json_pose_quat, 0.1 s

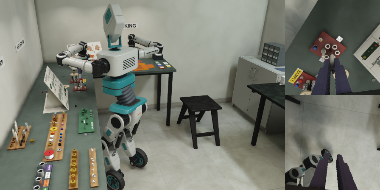R 242 -498 182, -6 6 -100, -70 -71 0, 19. L 476 4 178, 23 1 -97, 0 100 1, 10. Base. Camera -1164 1577 899, 48 -78 -39, -85 -53 1
{"right": {"position": [0.242, -0.498, 0.182], "rotation": [0.016, -0.924, 0.381, 0.038], "gripper": 0.019}, "left": {"position": [0.476, 0.004, 0.178], "rotation": [0.118, -0.001, 0.993, 0.006], "gripper": 0.010}, "base": [0.000, 0.000, 0.000]}

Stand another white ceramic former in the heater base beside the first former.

{"right": {"rotation": [0.017, -0.924, 0.381, 0.038]}, "left": {"position": [0.486, -0.009, 0.145], "rotation": [0.125, 0.003, 0.992, 0.000], "gripper": 0.009}}
